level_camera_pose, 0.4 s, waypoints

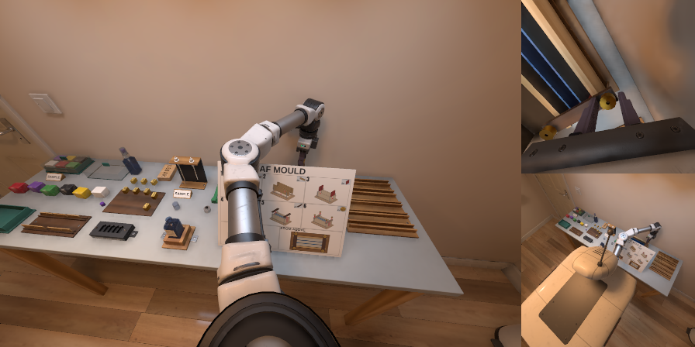R 180 497 621, -1 100 0, 40 0 92, 36. Base. Camera 1487, 0 68 73, 100 0 0
R545624405499600500540500592036 B500500500

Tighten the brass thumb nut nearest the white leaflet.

R545616404499600500523500597042
